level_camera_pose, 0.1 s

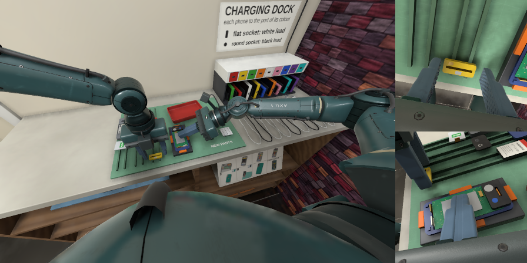R -55 352 312, -88 45 -14, -16 -1 99, 0. L -138 359 238, 1 100 -1, 96 -1 28, 52. Base. Head -15 47. Camera 395, 0 73 68, 100 0 0
R486588328412545486484499599000 L465590310501600499596499528052 B500500500 E500500

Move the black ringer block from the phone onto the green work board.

R487593327414549485484502599000 L466585317501600499596499528052
